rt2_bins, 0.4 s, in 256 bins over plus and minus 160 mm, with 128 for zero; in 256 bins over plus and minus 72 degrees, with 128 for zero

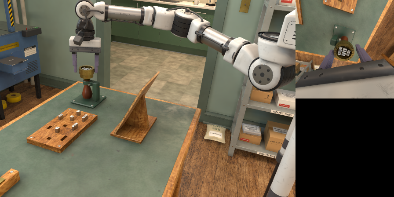R 866 153 137, 1 0 -100, 75 67 1, 67. Base. Camera 169 831 497, 46 -77 -44, -83 -55 8

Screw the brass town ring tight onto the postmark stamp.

0 128 128 128 127 128 204 192 128 128 128
